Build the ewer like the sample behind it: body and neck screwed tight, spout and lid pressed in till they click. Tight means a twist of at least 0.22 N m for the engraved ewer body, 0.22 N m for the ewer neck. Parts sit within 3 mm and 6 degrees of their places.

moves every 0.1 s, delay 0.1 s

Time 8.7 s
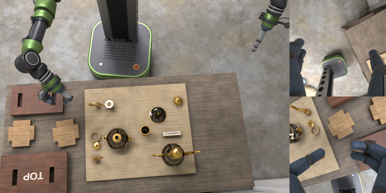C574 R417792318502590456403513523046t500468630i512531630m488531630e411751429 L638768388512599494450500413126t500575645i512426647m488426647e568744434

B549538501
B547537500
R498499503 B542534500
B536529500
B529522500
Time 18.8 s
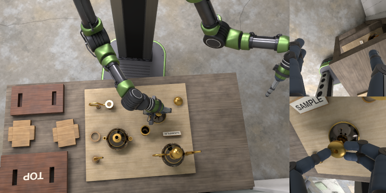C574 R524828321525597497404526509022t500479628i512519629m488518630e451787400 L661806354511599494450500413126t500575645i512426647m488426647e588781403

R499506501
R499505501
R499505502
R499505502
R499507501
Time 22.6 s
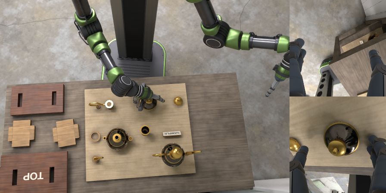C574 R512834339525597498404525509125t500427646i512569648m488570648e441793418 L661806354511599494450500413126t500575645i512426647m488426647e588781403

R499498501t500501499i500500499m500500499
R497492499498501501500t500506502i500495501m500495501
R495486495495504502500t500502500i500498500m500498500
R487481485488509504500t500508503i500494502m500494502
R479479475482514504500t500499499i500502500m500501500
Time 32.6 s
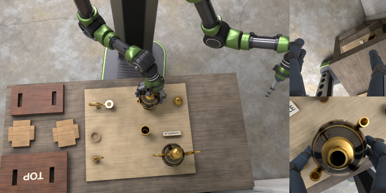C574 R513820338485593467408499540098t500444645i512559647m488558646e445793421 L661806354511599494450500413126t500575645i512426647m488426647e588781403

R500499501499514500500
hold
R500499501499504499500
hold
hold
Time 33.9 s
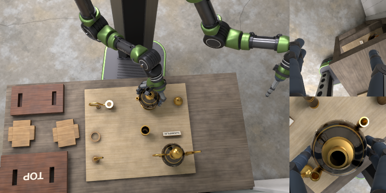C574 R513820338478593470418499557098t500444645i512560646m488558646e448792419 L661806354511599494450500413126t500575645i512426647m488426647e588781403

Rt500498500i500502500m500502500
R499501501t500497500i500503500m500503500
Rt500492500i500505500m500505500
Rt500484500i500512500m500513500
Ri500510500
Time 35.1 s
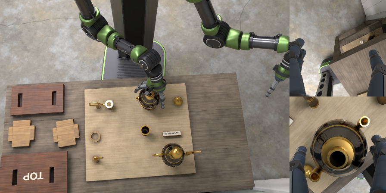C574 R513820338478593470418499557126t500425646i512574646m488574646e447792419 L661806354511599494450500413126t500575645i512426647m488426647e588781403

hold
R498497499501498501500
R493492494502494505500
R487485488504489509500
R479478482505484514500
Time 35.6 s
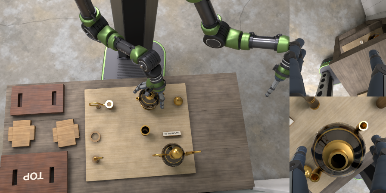C574 R512818337476593471416495553126t500425646i512574646m488574646e448792418 L661806354511599494450500413126t500575645i512426647m488426647e588781403

R472475478506482515500
R462480478505486513500
R453487485503491508500
R444494499
R442498517
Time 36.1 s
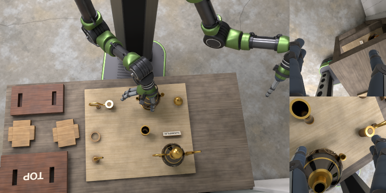C574 R494810329466590471409477534126t500425646i512574646m488574646e448791414 L661806354511599494450500413126t500575645i512426647m488426647e588781403

R448499537
R463499552
R483500561
R505500563
R526500557
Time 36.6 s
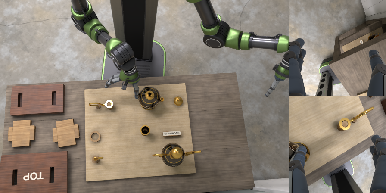C574 R481810350466590471409477534126t500424646i512574646m488574646e433793432 L661806354511599494450500413126t500575645i512426647m488426647e588781403

R543500544
R556501526
R561500506501500500500
R560499484
R550499465t500499499
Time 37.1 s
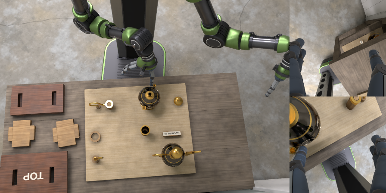C574 R502810360465589471409476534126t500426646i512574646m488574646e438793427 L661806354511599494450500413126t500575645i512426647m488426647e588781403

R534499449
R513499440
R490499439
R470499445
R452500459
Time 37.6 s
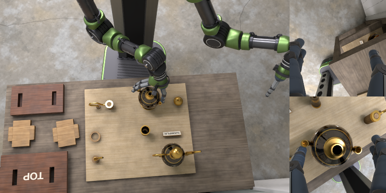C574 R509810335466590472409476534126t500424645i512574646m488574646e454790411 L661806354511599494450500413126t500575645i512426647m488426647e588782403

R441499477
R436500500
R439500521
R450500541
R467499555t500501501
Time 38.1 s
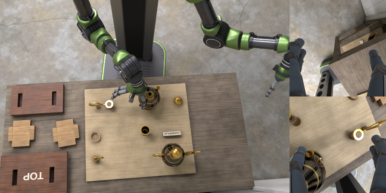C574 R485811333467590472409477534126t500424645i512574646m488574646e444792417 L661806354511599494450500413126t500575645i512426647m488426647e588781403

R488500563
R509500562t500502501
R530500555
R546500541
R555500522
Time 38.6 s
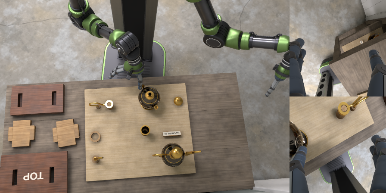C574 R489811360466589471409476534126t500426646i512574646m488574646e432793432 L661806354511599494450500413126t500575645i512426647m488426647e588781403

R556500505
R548499491
R536499484t500498499
R523499484
R513499487
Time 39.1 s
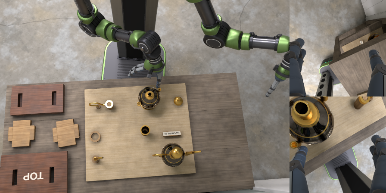C574 R508811357465589472409476534126t500426646i512574646m488574646e444793423 L661806354511599494450500413126t500575645i512426647m488426647e588781403

hold
Rt500499500
hold
Rt500499500
hold
R501500497
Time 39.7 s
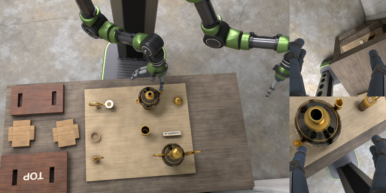C574 R510811355466590472409476534126t500425646i512574646m488574646e448792421 L661806354511599494450500413126t500575645i512426647m488426647e588781403

R505500490
R508500479
R507499467
R500499456
R487499448
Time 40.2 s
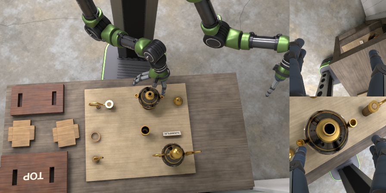C574 R513811344466590472409476534126t500424646i512574646m488574646e453791415 L661806354511599494450500413126t500575645i512426647m488426647e588781403

R470500449
R452500460
R441499478t500501500
R436499501
R440500522t500502500
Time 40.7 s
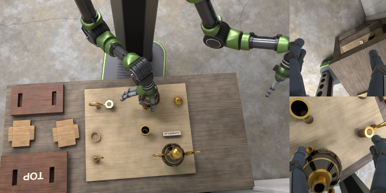C574 R493811329466590472409477534126t500424645i512574646m488574646e447791414 L661806354511599494450500413126t500575645i512426647m488426647e588782403

R451500541
R467500554
R488500562t500502501
R509500562
R530500555
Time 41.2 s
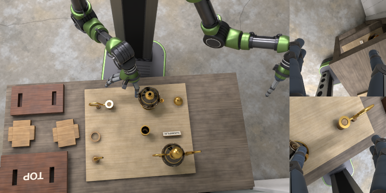C574 R481811349466590471409477534126t500425645i512574646m488574646e435793430 L661806354511599494450500413126t500575645i512426647m488426647e588781403

R547500541
R558500521
R562500501t500499500
R558499479
R547499461t500498499
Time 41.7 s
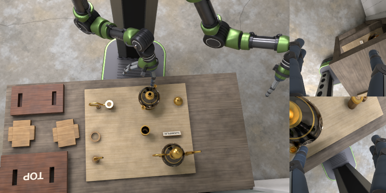C574 R503811360465589471409476534126t500427646i512574646m488574646e439793427 L661806354511599494450500413126t500575645i512426647m488426647e588781403

R529499446t500497499
R508499439
R485499439
R465499448
R448499464
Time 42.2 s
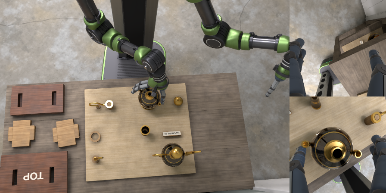C574 R508811333466590472409476534126t500424645i512574646m488574646e454790411 L661806354511599494450500413126t500575645i512426647m488426647e588782403

R439499483
R436500505t500501500
R442500526t500502500
R454500545t500502501
R471500557t500502501
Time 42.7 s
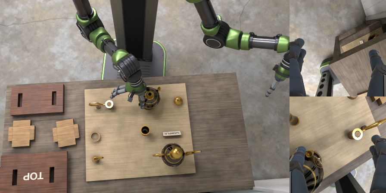C574 R485811334467590472409477534126t500424645i512574646m488574646e443792418 L661806354511599494450500413126t500575645i512426647m488426647e588781403

R493500563t500502501
R514500561
R535500552
R550500536
R560500516
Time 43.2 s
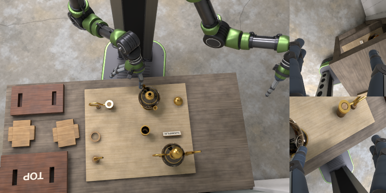C574 R488811359466589471409476534126t500426646i512574646m488574646e431793433 L661806354511599494450500413126t500575645i512426647m488426647e588781403

R561499495
R556499474t500499500
R543499457
R524499444t500498499
R503499440t500498499
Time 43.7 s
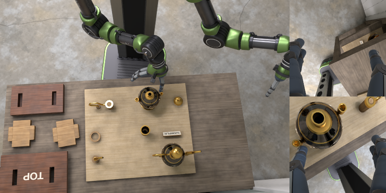C574 R512811351465589472409475534126t500426646i512574646m488574646e449792420 L661806354511599494450500413126t500575645i512426647m488426647e588781403

R482499443
R468499453
R462499468
R464499482
R470500493
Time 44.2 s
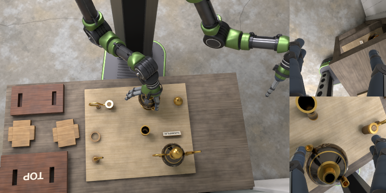C574 R502811330466590472409476534126t500424645i512574646m488574646e452790411 L661806354511599494450500413126t500575645i512426647m488426647e588782403

R479500498
hold
R495499501
hold
Rt500501501
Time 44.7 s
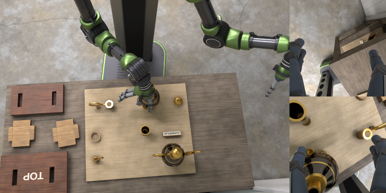C574 R496811328466590472409476534126t500424645i512574646m488574646e449791412 L661806354511599494450500413126t500575645i512426647m488426647e588781403

Rt500502501
R499497501t500503501i500498501m500497501
R499490501t500513504i500490503m500490503
R501485503500497498500t500524506i500481505m500481505
R507487507502489494500t500535506i500473505m500473505
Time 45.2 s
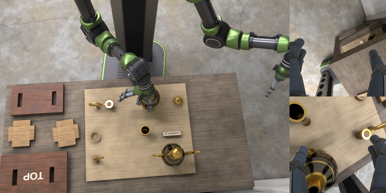C574 R496810328466590471409476534122t500430647i512569648m488569648e449791412 L661806354511599494450500413126t500575645i512426647m488426647e588781403

R515493513503481490500t500525504i500482504m500482504
R522500517503474488500t500483494i500513496m500513496
R526506520501471487500
R528514523500469487500t500472493
R527521522498470489500t500483494
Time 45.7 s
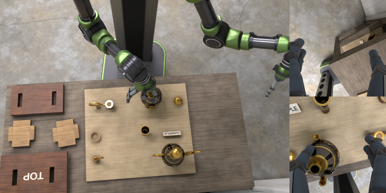C574 R506809334494594466400493497119t500432646i512568648m488568648e445792416 L661806354511599494450500413126t500575645i512426647m488426647e588781403

R520527518498476492500t500490497
R512529512498484496500t500495498
R505524506499491498500t500499500
R501518503t500505503i500496500m500495500
R498511501t500508504
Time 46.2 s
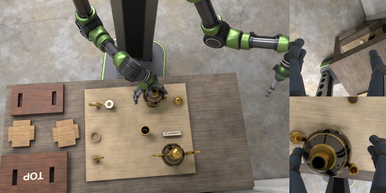C574 R513819339510593464403500474126t500418641i512570647m488569647e441793421 L661806354511599494450500413126t500575645i512426647m488426647e588781403

Ri500496500
Rt500508504i500496500m500496500
Ri500496500m500496500
Ri500496500m500496500
Ri500497500m500496500
Ri500497500m500496500
Ri500497500m500496500
Ri500497500m500496500
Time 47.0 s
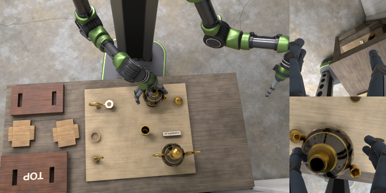C574 R513819339511593464404501473124t500418642i512560647m488558647e441793422 L661806354511599494450500413126t500575645i512426647m488426647e588781403

Ri500497500m500496500
Ri500496500m500496500
Rm500496500
Ri500496500m500495500
Ri500496500m500495500
Rm500495500
Ri500496500m500495500
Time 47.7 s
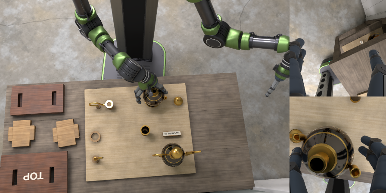C574 R513819339511593464404501473116t500418642i512553647m488550647e441793422 L661806354511599494450500413126t500575645i512426647m488426647e588781403

Ri500496500m500495500
Ri500496500m500495500
Ri500496500m500495500
Ri500496500m500495500
Ri500496500m500495500
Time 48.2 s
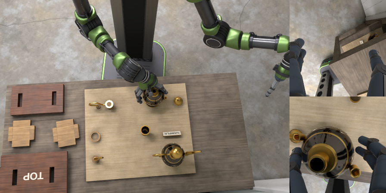C574 R513819339511593464404501473111t500418642i512548647m488543647e441793422 L661806354511599494450500413126t500575645i512426647m488426647e588781403

Ri500496500m500495500
Ri500496500m500495500
Ri500496500m500495500
Ri500495500m500499500
Ri500495500
Ri500495500
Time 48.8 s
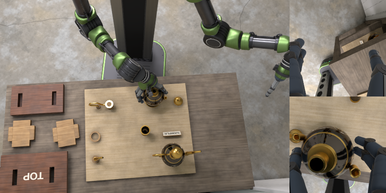C574 R513820339511593464404501473105t500418642i512541647m488539647e441793422 L661806354511599494450500413126t500575645i512426647m488426647e588781403

Ri500495500
Ri500495500
Ri500495500
Ri500495500
Rt500512505i500497499m500497499
Rt500530510i500485497m500484498
Rt500548510i500473492m500472493
Rt500558508i500466489m500466490
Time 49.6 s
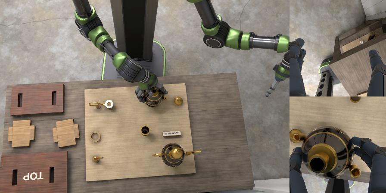C574 R513819339512593464404502473098t500421643i512534647m488538646e441793422 L661806354511599494450500413126t500575645i512426647m488426647e588781403

Rm500466490
Rm500465490
Rt500555507
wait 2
R496504500500502502500
R496505500500504502500
R496506500500507503500
R496506500500511503500
R497506499500514503500
